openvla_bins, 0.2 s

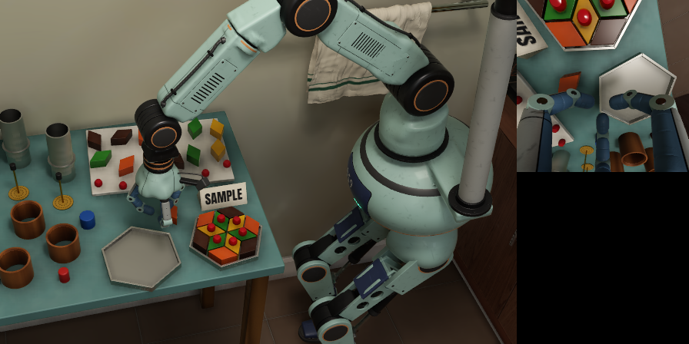R -207 90 1555, -8 71 70, -63 51 -59, 22, tips 0 -21 133, 16 9 133, -16 9 133. Base. Camera 1248, 8 -71 -70

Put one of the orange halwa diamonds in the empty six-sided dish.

128 128 128 128 128 128 83 128 126 128 129 129 128 127 129 128 128 128 128
